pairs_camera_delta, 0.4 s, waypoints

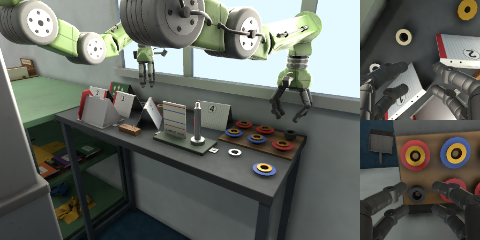R 344 -17 766, 2 92 38, -78 -22 58, 34, tips 18 -25 147, 18 25 147, -18 25 147, -18 -24 147. L -138 -161 1045, 3 92 38, 1 38 -92, 34, tips 18 25 147, 18 -25 146, -18 -25 146, -18 25 146. Base. Camera 384, -3 -92 -38

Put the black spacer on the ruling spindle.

R: position x=+24 y=+18 z=+27 rotation rx=+0.0 ry=-1.3 rz=-0.9 grip=+1 thumb thumb_x=+0 thumb_y=+0 thumb_z=+0 index index_x=+0 index_y=+1 index_z=+0 middle middle_x=+0 middle_y=+1 middle_z=+0 ring ring_x=+0 ring_y=+0 ring_z=+0 | L: position x=+0 y=+0 z=-1 grip=+1 thumb thumb_x=+0 thumb_y=+0 thumb_z=+0 index index_x=+0 index_y=+0 index_z=+1 middle middle_x=+0 middle_y=+0 middle_z=+1 ring ring_x=+0 ring_y=+0 ring_z=+1 | base forward=+0 left=+0 turn_left=+0.0
